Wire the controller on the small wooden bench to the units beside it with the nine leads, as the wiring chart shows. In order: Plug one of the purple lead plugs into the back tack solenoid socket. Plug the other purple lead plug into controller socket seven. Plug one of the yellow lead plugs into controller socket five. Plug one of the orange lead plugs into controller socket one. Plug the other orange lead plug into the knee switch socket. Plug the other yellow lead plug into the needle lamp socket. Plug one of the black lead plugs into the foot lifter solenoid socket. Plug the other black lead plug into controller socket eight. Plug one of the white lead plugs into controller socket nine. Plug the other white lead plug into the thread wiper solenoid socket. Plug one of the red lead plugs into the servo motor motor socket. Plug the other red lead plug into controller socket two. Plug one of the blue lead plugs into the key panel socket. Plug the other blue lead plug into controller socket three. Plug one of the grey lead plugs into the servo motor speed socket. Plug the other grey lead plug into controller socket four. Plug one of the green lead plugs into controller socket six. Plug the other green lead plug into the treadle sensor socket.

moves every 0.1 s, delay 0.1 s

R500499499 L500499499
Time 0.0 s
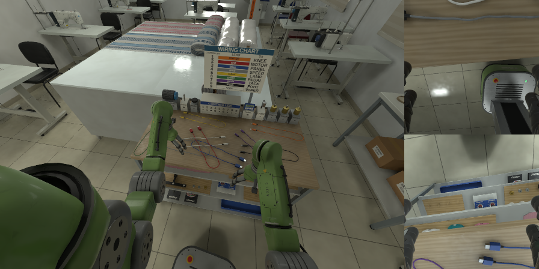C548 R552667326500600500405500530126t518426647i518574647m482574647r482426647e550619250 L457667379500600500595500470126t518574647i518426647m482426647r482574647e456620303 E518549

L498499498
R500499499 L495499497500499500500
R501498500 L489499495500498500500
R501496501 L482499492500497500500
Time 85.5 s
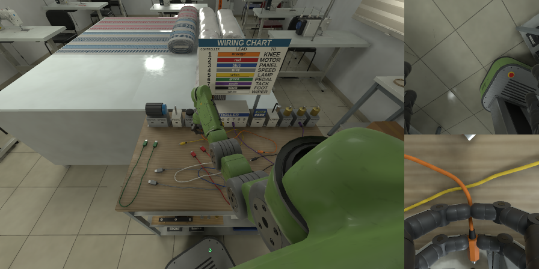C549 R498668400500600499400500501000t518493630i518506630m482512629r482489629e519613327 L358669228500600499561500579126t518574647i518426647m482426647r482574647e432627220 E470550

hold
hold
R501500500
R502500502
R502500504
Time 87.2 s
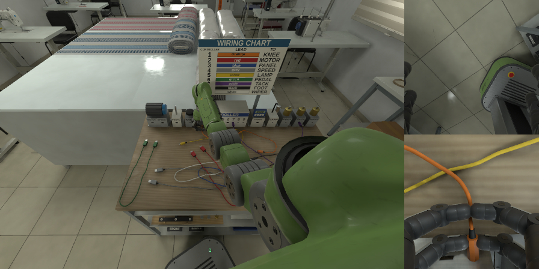C549 R499668408500600498400500502000t518493630i518506630m482512629r482489629e519608335 L358669229500600500561500579126t518574647i518426647m482426647r482574647e431628221 E470550

R502499506
R502499504
R502499501
R502500498
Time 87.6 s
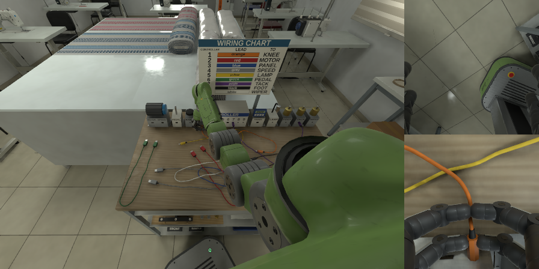C549 R499668407500600499400500502000t518493630i518506630m482512629r482489629e519608334 L358669229500600500561500579126t518574647i518426647m482426647r482574647e431628221 E470550

R502499496
hold
hold
hold
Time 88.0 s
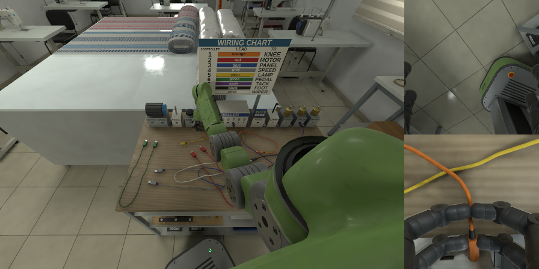C549 R499668406500600499400500501000t518493630i518506630m482512629r482489629e519609331 L358669228500600499561501579126t518574647i518426647m482426647r482574647e432627220 E470550

R501500497t500514489i500479484m500479486r500521486
Rt500504495i500491493m500489494r500510494
Rt500492499i500507499m500503500r500496500
Rt500487501i500513501m500508502r500491502
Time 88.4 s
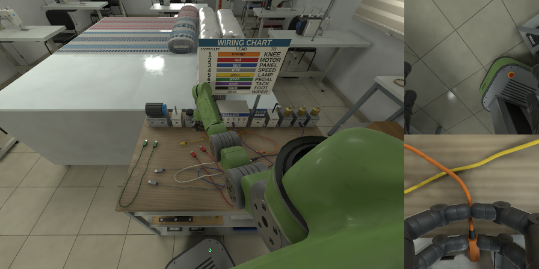C549 R499668406500600499400500501000t518493630i518506630m482512629r482489629e519609332 L358669228500600499561500579126t518574647i518426647m482426647r482574647e432627220 E470550

Rt500487501i500515501m500508501r500491501
Rt500492501m500508501r500492501
Rt500498500i500504500m500503500r500497500
Rt500501500m500500501
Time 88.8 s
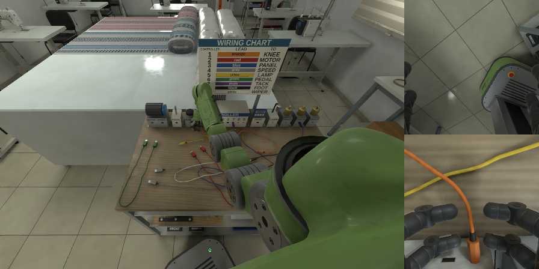C549 R499668406500600499400500501025t518479630i518520630m482521630r482480630e519609332 L358669228500600500561500579126t518574647i518426647m482426647r482574647e432627220 E470550

R501498500m500499500r500501500
R501495500m500499500
R501490498
R501485494
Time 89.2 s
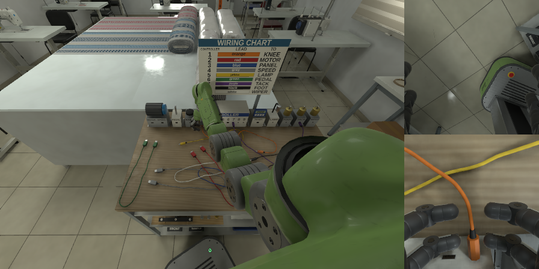C549 R499667406500600499400500502024t518480630i518520630m482520631r482480630e519609332 L358669228500600499561500579126t518574647i518426647m482426647r482574647e432627220 E470550

R504483489500498500500
R511484484500495500500
R521488480500490500500
R532493478500485500500
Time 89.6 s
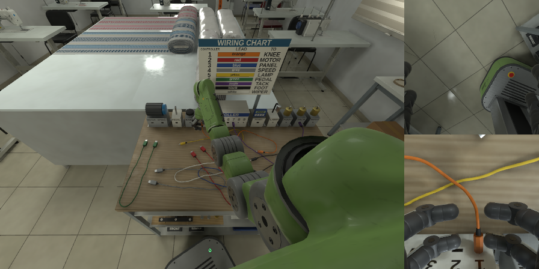C549 R502660401500600500400500496024t518480630i518520630m482520631r482480630e521610328 L358669228500600499561500579126t518574647i518426647m482426647r482574647e432627220 E470550

R541498478500481500500
R548501479499479500500
R550503480499478499500
R550503481499477499500
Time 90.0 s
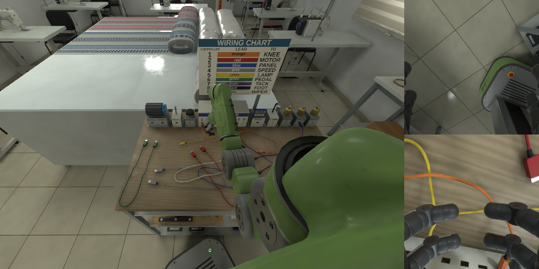C549 R520659392500600500405500468024t518480630i518520630m482520631r482480630e529614318 L358669228500600500561500579126t518574647i518426647m482426647r482574647e431627221 E470550

R550503481499476499500
R551503481499476500500
R551503481500477500500e517496483 Le500501500
R551503481500477499500
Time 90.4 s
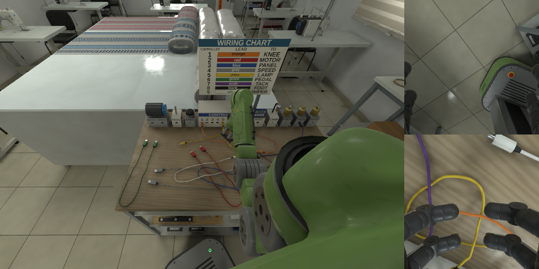C549 R542661384499600500423500437024t518480630i518520630m482520631r482480630e537616310 L358669228500600499561500579126t518574647i518426647m482426647r482574647e431628221 E470550

R550503481500476499500
R550504482499476499500
R549503483499477499500
R548504483500477500500
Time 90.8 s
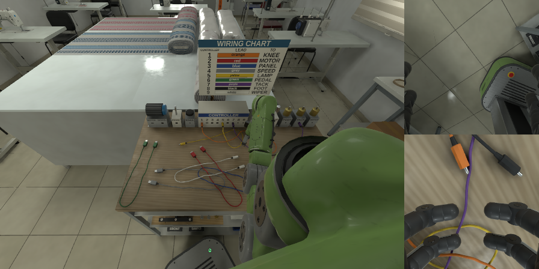C549 R564663376500600500450500413024t518480630i518520630m482520631r482480630e544615303 L358670228500600500561500579126t518574647i518426647m482426647r482574647e431628221 E470550

R544505484500479500500
R535507486500483499500
R525506490500488499500
R514506494500493499500
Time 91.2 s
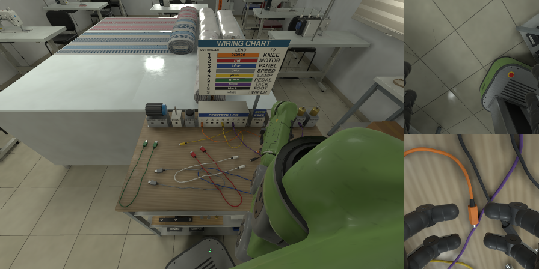C549 R581666370499600500477500403024t518480630i518520630m482520631r482480630e550614301 L357670228500600500561500579126t518574647i518426647m482426647r482574647e431628221 E470550

R506504498
hold
hold
hold
hold
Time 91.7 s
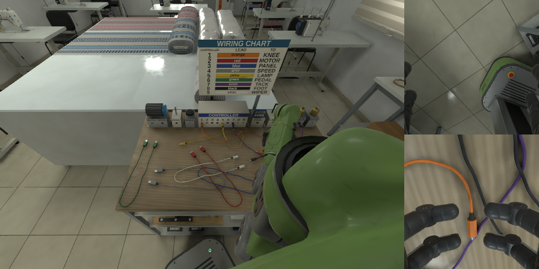C549 R584667369500600500481500402024t518480630i518520630m482520631r482480630e551614300 L357670228500600499561501579126t518574647i518426647m482426647r482574647e431628221 E470550

R500503499
R500508499
R500513499
R501516499
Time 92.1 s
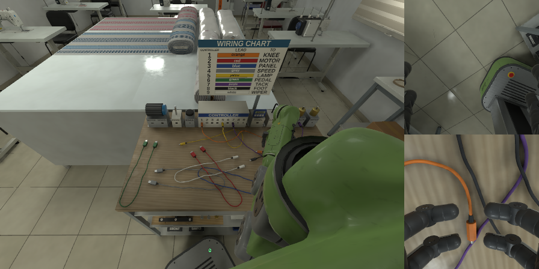C549 R583670369500600500480500402024t518480630i518520630m482520631r482480630e551615300 L357670228500600499561500579126t518574647i518426647m482426647r482574647e431628221 E470550

R500516499
R500513499
R500508499501499500500
R501503499
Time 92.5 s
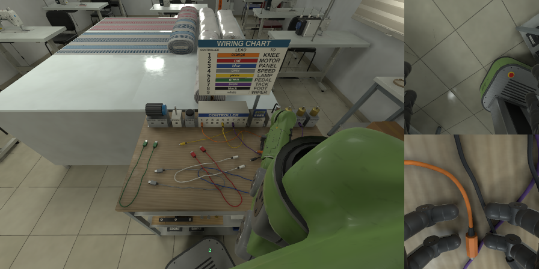C549 R583676369500600500481500402024t518480630i518520630m482520630r482480630e551618300 L357670228500600499561500579126t518574647i518426647m482426647r482574647e431628221 E470550

R501502499
Ri500499501
hold
Rm500499501
hold
R501500499
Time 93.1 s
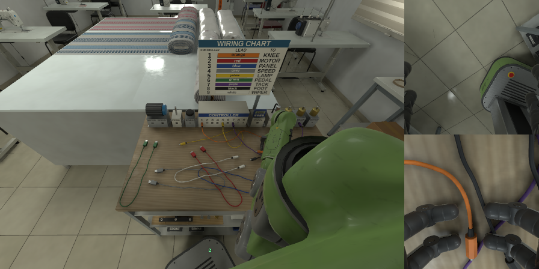C549 R584676370500600500481500402023t518481630i518520631m482520630r482480630e551618300 L358670228500600500561500579126t518574647i518426647m482426647r482574647e431628221 E470550

R501498499m500500501
R501497500m500500501
R501495500m500500501
R500496499m500500501
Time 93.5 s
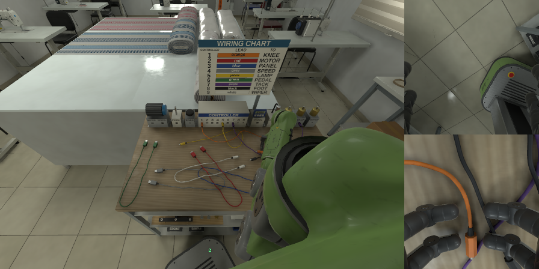C549 R584676369500600500481500402022t518481630i518519631m482519631r482480630e551618300 L357670228500600499561501579126t518574647i518426647m482426647r482574647e431628221 E470550

R500499498
R500503499m500500499
R500505499m500500499
R500504499
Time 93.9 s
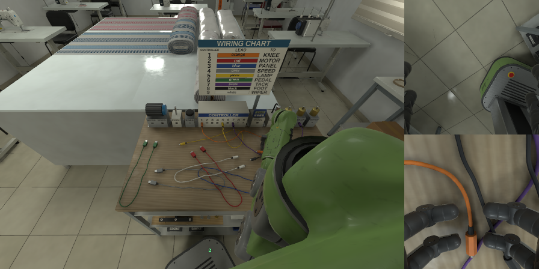C549 R584675369500600500481500402022t518481630i518519631m482519631r482480630e551618300 L357670228500600499561500579126t518574647i518426647m482426647r482574647e431628221 E470550

R501503499
Ri500501500
hold
hold
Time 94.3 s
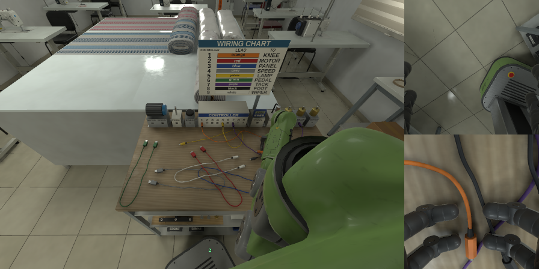C549 R584676369500600500481500402022t518481630i518519630m482519630r482480630e551618300 L358670228500600500561500579126t518574647i518426647m482426647r482574647e431628221 E470550

R500500500
R500496499m500501502
R500490499
R501484499
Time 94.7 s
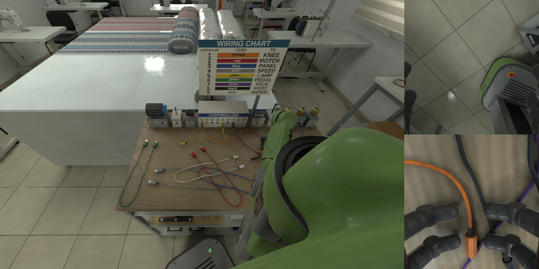C549 R583676369500600500481500402023t518481630i518520631m482519630r482480630e551618300 L357670228500600499561501579126t518574647i518426647m482426647r482574647e431628221 E470550

R500481498
R500482498m500499499
R500486499
R500491499
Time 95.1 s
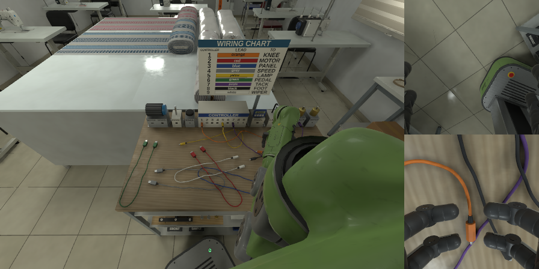C549 R584668369500600501481501402023t518481630i518520631m482520631r482480630e551615300 L358670228500600499561501579126t518574647i518426647m482426647r482574647e431628221 E470550

hold
hold
hold
hold
R501503500500500499500
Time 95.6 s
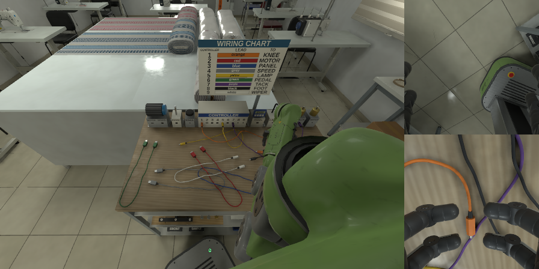C549 R583666369500600500481500402023t518481630i518520631m482520631r482480630e551614300 L357670228500600499561501579126t518574647i518426647m482426647r482574647e431628221 E470550

R501508500499500497500
R500514500499500496500
R500517500500500496500
R500517500
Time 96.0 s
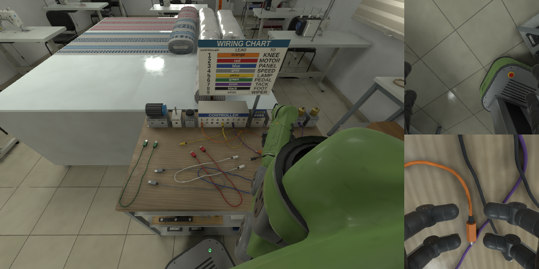C549 R584670369504600499481500402023t518481630i518520631m482520631r482480630e550616300 L357670228500600499561500579126t518574647i518426647m482426647r482574647e431628221 E470550

R500514500500500498500
R501509499
R501504499
hold
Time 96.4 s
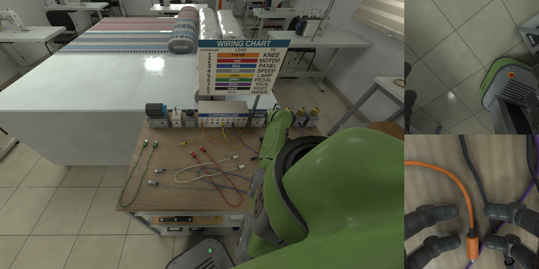C549 R584676370507600499481500402023t518481630i518520631m482519630r482480630e549619300 L357670228500600499561500579126t518574647i518426647m482426647r482574647e431628221 E470550

Rm500500501
hold
hold
R501499499
R501495499m500500502
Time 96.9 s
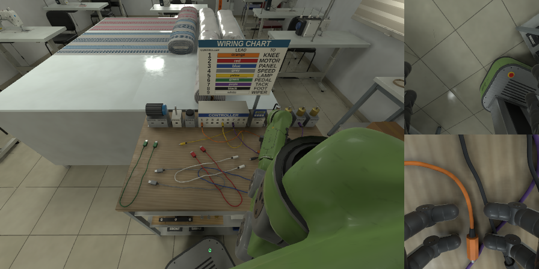C549 R584676370507600499481500402023t518481630i518520631m482520630r482480630e549619300 L358670228500600499561500579126t518574647i518426647m482426647r482574647e431628221 E470550

R501489499
R500484499m500500501
R500482499m500500499
R500482499
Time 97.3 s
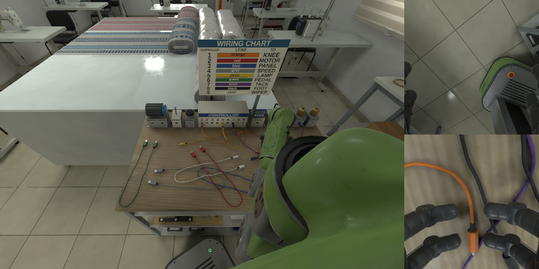C549 R584672369507600499481500402023t518481630i518520631m482520632r482480630e549617299 L357670228500600499561501579126t518574647i518426647m482426647r482574647e431628221 E470550

R500486499
R500492499
R501496500
hold
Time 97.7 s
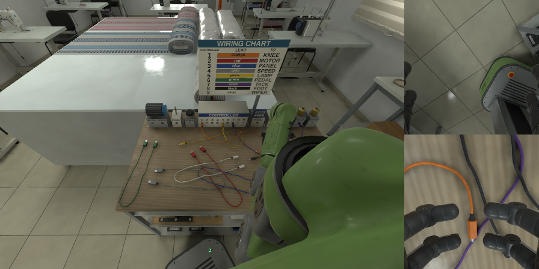C549 R584666369507600499481500402023t518481630i518520631m482520631r482480630e549615300 L358670228500600499561500579126t518574647i518426647m482426647r482574647e431628221 E470550

R500499499
hold
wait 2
R502500499499500497500t500505500i500495500m500495500r500505500
R504502498499500494500
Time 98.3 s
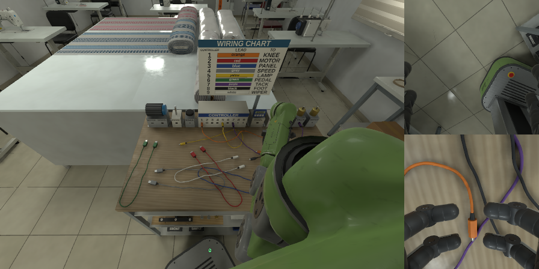C549 R584666370507600499481500402023t518481630i518520631m482520631r482480630e549614300 L357670228500600499561500579126t518574647i518426647m482426647r482574647e431628221 E470550

R506506497499500492500i500495500m500495500r500505500
R506510497498500490500t500500499i500497498m500497498r500503498
R505514498498500492500t500505497i500490495m500491495r500509495
R503516498499500495500t500499500i500499500m500499500r500501500
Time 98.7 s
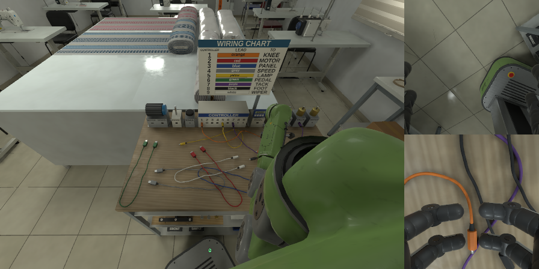C549 R586668369518598497481500402013t518485630i518515630m482514630r482485630e548616300 L357670228500600499561501579126t518574647i518426647m482426647r482574647e431628221 E470550

R502514499500500497500t500503499i500494498m500494498r500506498
R501511499t500499502i500504503m500504503r500496503
R500507499
R500503499
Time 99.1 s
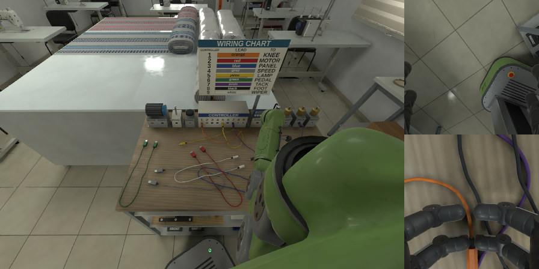C549 R587675368523597495481500402006t518487629i518510628m482510628r482490628e547619299 L357670228500600499561501579126t518574647i518426647m482426647r482574647e431628221 E470550

R500501499
Rm500503502
Rm500504502
hold
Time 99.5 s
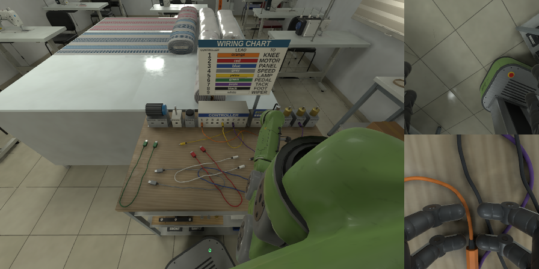C549 R587676369523597496481500402011t518487631i518513631m482512629r482486630e547620299 L358670228500600499561500579126t518574647i518426647m482426647r482574647e431628221 E470550

Rm500504502
hold
Rm500504502
Rt500505500i500495500m500497501r500505500
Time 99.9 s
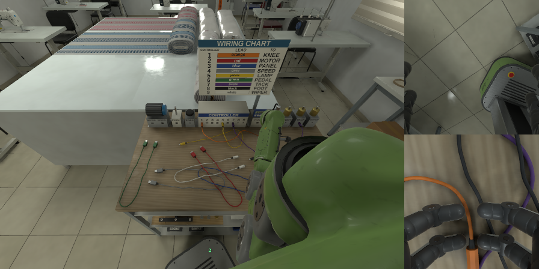C549 R587676369523597495481500402011t518486631i518513631m482513630r482486630e547620299 L358670228500600499561500579126t518574647i518426647m482426647r482574647e431628221 E470550

Rm500496501
Rt500505500i500495500
Rt500504500i500495500m500495500r500505500
Rt500503500i500495500m500495500r500501500
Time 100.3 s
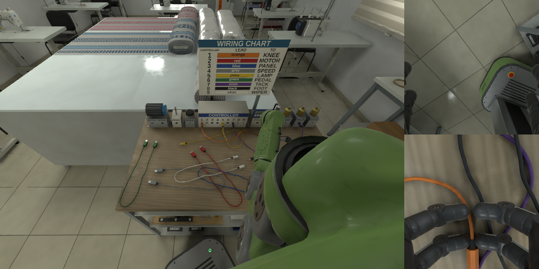C549 R587676369523597495481500402002t518491631i518509631m482511631r482490631e547620299 L358670228500600499561500579126t518574647i518426647m482426647r482574647e431628221 E470550

Rt500504500i500495500m500500499r500499500
Rt500504500i500494500m500501500r500499500
Rt500505500i500494499
R501500500t500506499
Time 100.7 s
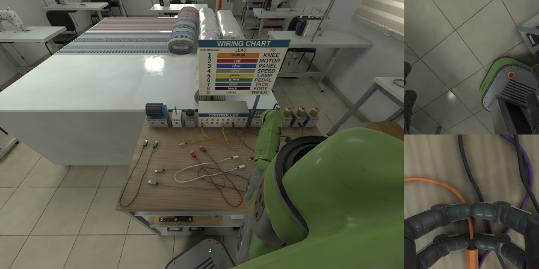C549 R587676369523597495481500402000t518494632i518506632m482510630r482490631e547620299 L358670228500600499561500579126t518574647i518426647m482426647r482574647e431628221 E470550

R501499499500500499500t500503497i500494496m500497499r500503499
R501498499t500508493i500486490m500489494r500511494
Rt500514488i500477482m500481487r500519487
Rt501518485i500472476m500476482r500524481
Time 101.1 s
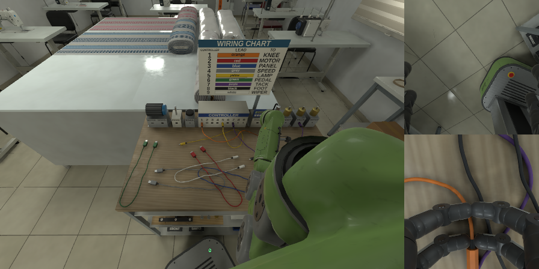C549 R587675368524597495481500402000t518495632i518506632m482509630r482491630e547619299 L357670228500600499561500579126t518574647i518426647m482426647r482574647e431628221 E470550

Ri500473477r500523482
Rr500523483
Ri500473478
Rt499517487
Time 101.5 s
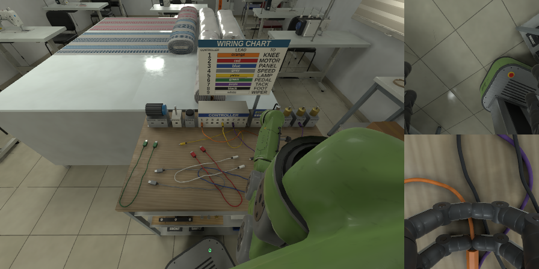C549 R587675368524597495481500402000t519496631i518505631m482508629r482493629e547619299 L357670228500600499561500579126t518574647i518426647m482426647r482574647e431628221 E470550

hold
R501499500
R501498501
R502497503
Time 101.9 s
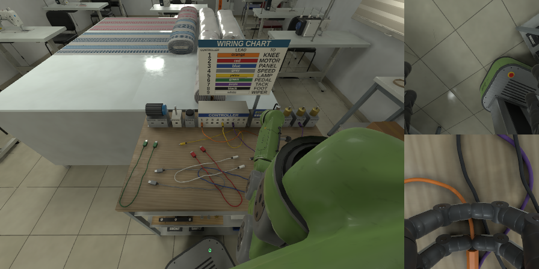C549 R588675369524597495481500402000t518495631i518505631m482508629r482493629e547619299 L358670228500600499561500579126t518574647i518426647m482426647r482574647e431628221 E470550

R503496507
R504496511
R505498513
R506500514
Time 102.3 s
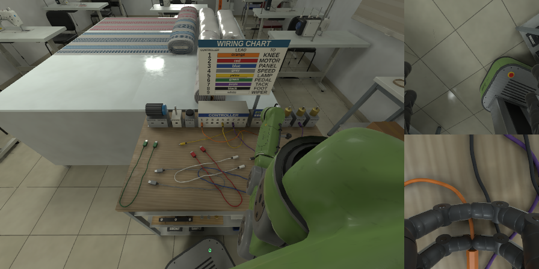C549 R589674373524597495481500402000t518495631i518505631m482508629r482493629e548618302 L357670228500600499561500579126t518574647i518426647m482426647r482574647e431628221 E470550

R505502512
R504502508
R502502503
R501502500
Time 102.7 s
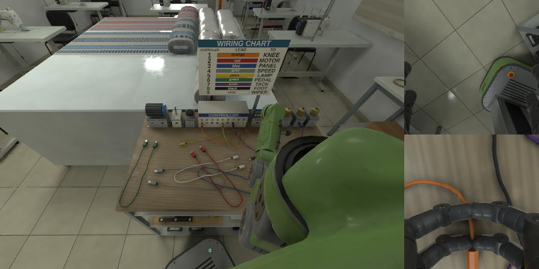C549 R591675377524597495481500402000t518495631i518505631m482508629r482493629e550617308 L357670228500600499561501579126t518574647i518426647m482426647r482574647e431628220 E470550

hold
hold
hold
hold
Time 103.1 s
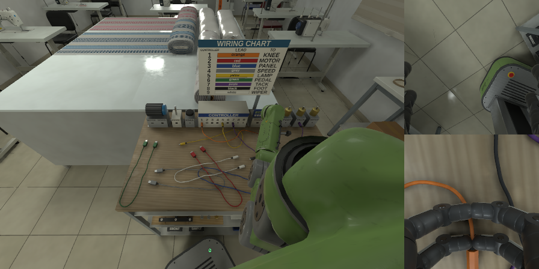C549 R591675378524597495481500402000t518495631i518505631m482508629r482493629e550617308 L358670228500600499561500579126t518574647i518426647m482426647r482574647e431628221 E470550

hold
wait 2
Rt500515488i500476480m500480486r500520485
Rt500505494i500489490m500490494r500509493
Rt500491499i500507497m500505500r500494500
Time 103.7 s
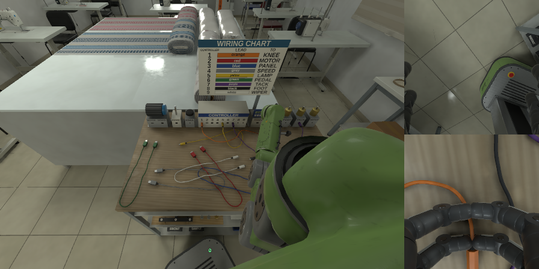C549 R591675378524597495481500402000t518495631i518505631m482508629r482493629e550617308 L357670228500600499561500579126t518574647i518426647m482426647r482574647e431628221 E470550

Rt500485501i500515499m500512501r500488501
Ri500515501m500514502r500487502
Rt500492501
Rm500504501r500496501
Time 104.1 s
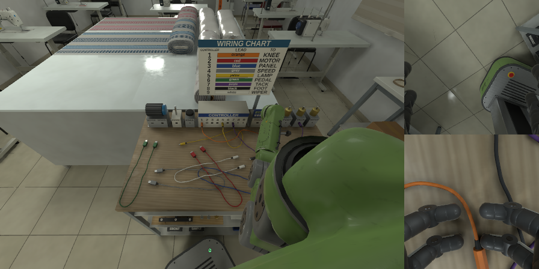C549 R591675377524597495481500402020t518481631i518517630m482519630r482482630e550617308 L357670228500600499561501579126t518574647i518426647m482426647r482574647e431628221 E470550

hold
Rm500499500
hold
hold
R500499499r500501500
